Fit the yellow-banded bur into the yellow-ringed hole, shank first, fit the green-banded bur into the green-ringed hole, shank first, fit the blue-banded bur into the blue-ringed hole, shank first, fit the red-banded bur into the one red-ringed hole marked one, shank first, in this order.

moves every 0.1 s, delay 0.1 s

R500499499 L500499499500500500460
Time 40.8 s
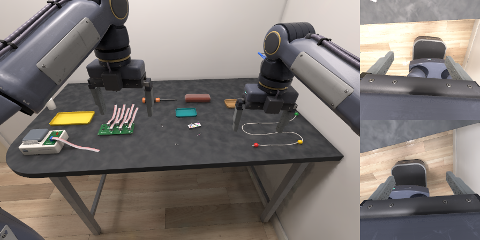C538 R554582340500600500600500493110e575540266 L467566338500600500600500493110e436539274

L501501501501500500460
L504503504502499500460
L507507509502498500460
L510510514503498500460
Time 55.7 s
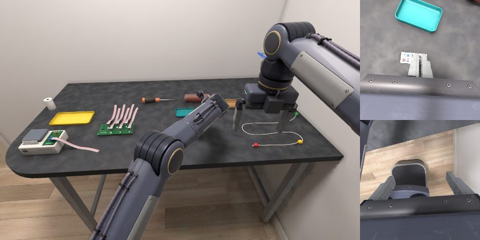C538 R554582340500600500600500493110e574540266 L521633412479579558594500534004e489577314

hold
L499500499500500500510
L499500499500500500505
hold
L499498499
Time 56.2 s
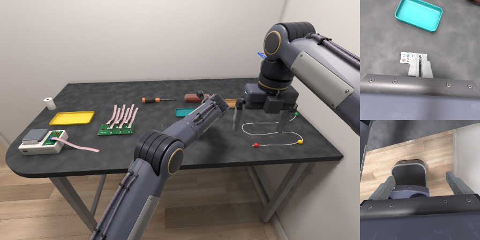C538 R554582340500600500600500493110e574540266 L521633412479579558594500534004e489577314

L499496499
L499493499
L500493500
L501493504502500501500
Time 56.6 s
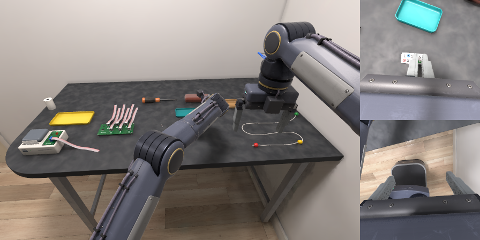C538 R554582340500600500600500493110e574540266 L521632412479579558594500534007e489577314

L502495508
L502498509502500501500
L500500507502500500500
hold
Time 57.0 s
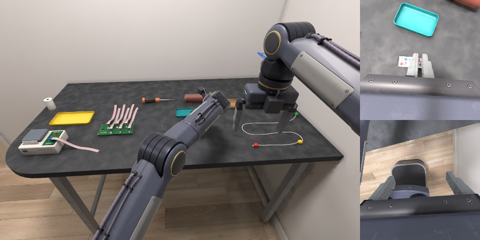C538 R554582340500600500600500493110e574540266 L521630415478577559594500534007e490581315

L499498500501500500500
hold
hold
hold
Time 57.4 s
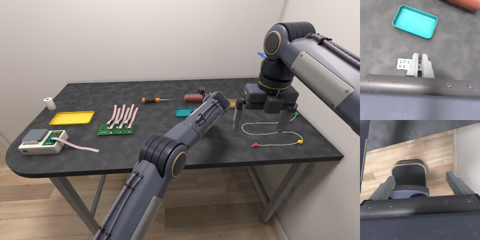C538 R554582340500600500600500493110e574540266 L522631416478577560594500534007e491581315

L499502499
L499504499
L499506499
L499505499
L499504499
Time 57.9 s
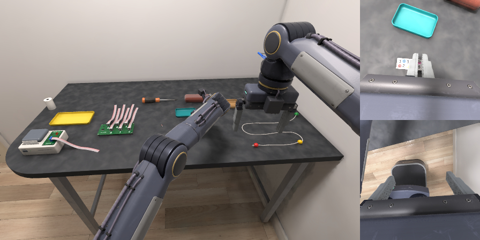C538 R554582340500600500600500493110e574540266 L522632416478577560594500534007e491581315

L499502499
L499501499
hold
L499499499500499500493
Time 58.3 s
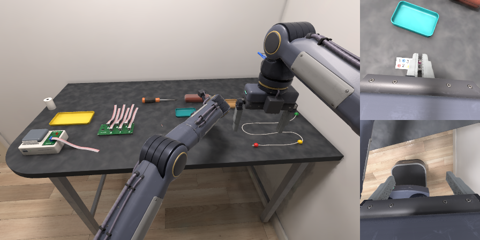C538 R554582340500600500600500493110e574540266 L522634416478577560594500534007e491582315

hold
L500499499500500500500
hold
hold
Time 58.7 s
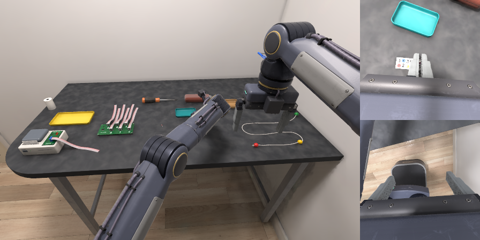C538 R554582340500600500600500493110e574540266 L522634416477577560594500535004e491582315

hold
hold
hold
hold
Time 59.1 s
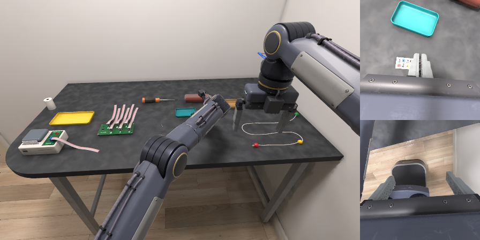C538 R554582340500600500600500493110e574540266 L522634416477577560594500535004e491582315

L499497499
L499495499
L499492499
L498491499
L493493497
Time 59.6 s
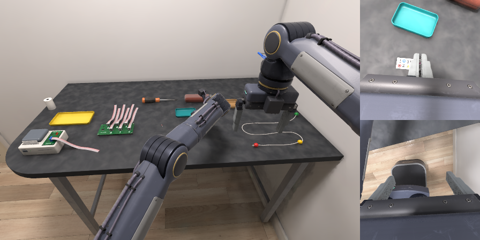C538 R554582340500600500600500493110e574540266 L522632416477577560594500535004e491582315

L487495495
L483497493
L482499492
L485501493e487487498
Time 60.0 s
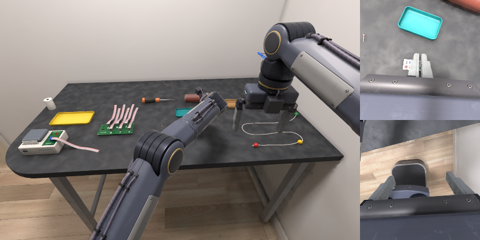C538 R554582340500600500600500493110e574540266 L517630414477576560594500535004e488576314

L490502495
L495502498
hold
hold
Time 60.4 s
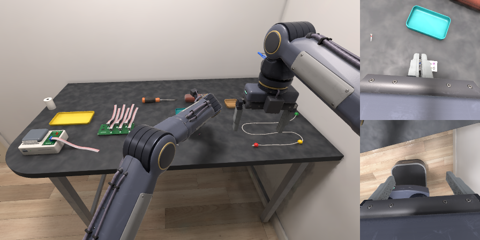C538 R554582340500600500600500493110e575540266 L513631413478577560594500535004e484572313

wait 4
L500500500
L500502500
L499503499
L498502499
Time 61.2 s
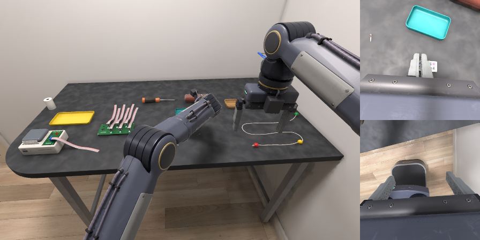C538 R554582340500600500600500493110e574540266 L513632413478577560594500535004e484572313

L499501499
L499502499
L499502499
L499502499
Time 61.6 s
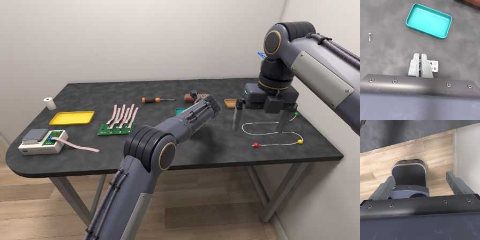C538 R554582340500600500600500493110e574540266 L513633413477577560594500535004e484572313

hold
L500501499
hold
hold
